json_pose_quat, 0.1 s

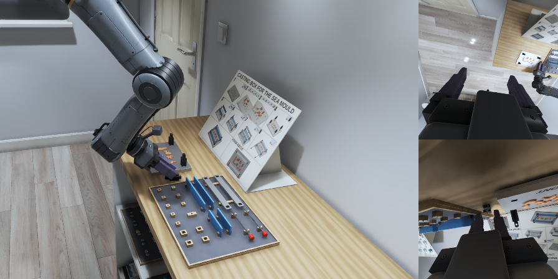R 349 -169 32, 74 -21 -64, 27 96 0, 26. L 440 374 554, 0 0 -100, 0 -100 0, 94. Base. Camera -6 -1152 665, 39 81 -44, 91 -40 8
{"right": {"position": [0.349, -0.169, 0.032], "rotation": [0.419, 0.121, 0.898, -0.059], "gripper": 0.026}, "left": {"position": [0.440, 0.374, 0.554], "rotation": [0.000, 1.000, 0.000, 0.000], "gripper": 0.094}, "base": [0.000, 0.000, 0.000]}

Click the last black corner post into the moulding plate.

{"right": {"position": [0.349, -0.169, 0.023], "rotation": [0.419, 0.121, 0.898, -0.058]}}
